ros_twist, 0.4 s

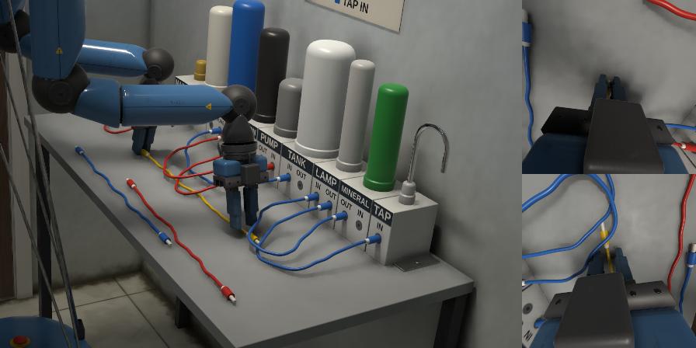R 377 -367 28, 0 -25 -97, -100 -1 0, 24. L 365 84 15, -3 26 -97, 99 10 0, 12. Base. Camera -354 -1499 684, 52 77 -38, 85 -53 9

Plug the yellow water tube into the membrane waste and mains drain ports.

right_twist: {linear: {x: 0.001, y: 0.000, z: 0.092}, angular: {x: 0.00, y: 0.00, z: 0.00}}
right_gripper: {position: 0.024}
left_twist: {linear: {x: 0.000, y: 0.000, z: 0.000}, angular: {x: 0.00, y: 0.00, z: 0.00}}
left_gripper: {position: 0.000}
cmd_vel: {linear: {x: 0.000, y: 0.000}, angular: {z: 0.000}}
